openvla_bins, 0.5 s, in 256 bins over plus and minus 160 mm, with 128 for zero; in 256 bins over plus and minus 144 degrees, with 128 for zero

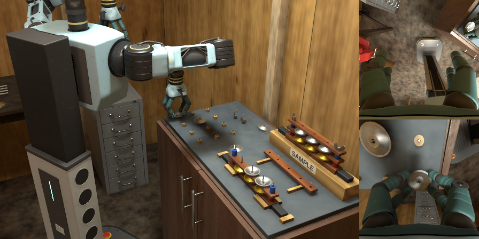R -11 -31 1687, 3 88 48, -91 22 -34, 32, tips 19 -24 131, 19 24 131, -19 25 131, -19 -24 131. L -276 -332 1660, 2 88 48, 81 27 -52, 112, tips 19 66 131, 19 -66 131, -19 -66 131, -19 66 131. Base. Camera 831, -2 -88 -48

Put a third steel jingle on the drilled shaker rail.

128 128 128 128 128 128 42 128 133 128 128 123 128 128 124 128 128 129 128 128 128 128 128 128 128 255 128 128 128 128 128 128 128 128 128 128 128 128 128 128 128
